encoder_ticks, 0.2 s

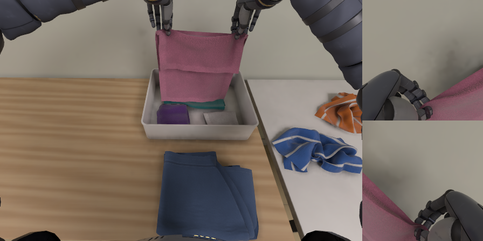R joints 85 36 -56 94 54 -90 42, 641 -176 1160, 14 0 -99, 99 7 14, 2, tips 16 43 122, 22 60 126, 4 60 126, -13 54 122, -27 55 109. L joints 108 21 -90 82 68 -75 59, 658 44 1164, 14 0 -99, -99 8 -13, 2, tips 19 -43 123, 21 -61 126, 4 -59 125, -13 -53 122, -28 -54 109. Torso joints 691. Base. Head 0 53. Camera 125 0 1394, 61 0 -80, 0 -100 0
3016,2460,1411,3117,2657,1026,2524,2,16,43,122,22,60,126,4,60,126,-13,54,122,-27,55,109,3280,2291,1025,2981,2819,1193,2723,2,19,-43,123,21,-61,126,4,-59,125,-13,-53,122,-28,-54,109,691,0,0,2048,2047,2648

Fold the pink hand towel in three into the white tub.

3015,2469,1417,3143,2670,1003,2536,0,19,67,110,20,42,118,5,51,121,-13,54,121,-27,55,109,3283,2304,1030,3015,2822,1176,2741,0,20,-67,110,20,-41,119,5,-51,121,-13,-53,122,-28,-54,109,691,0,0,2048,2047,2649
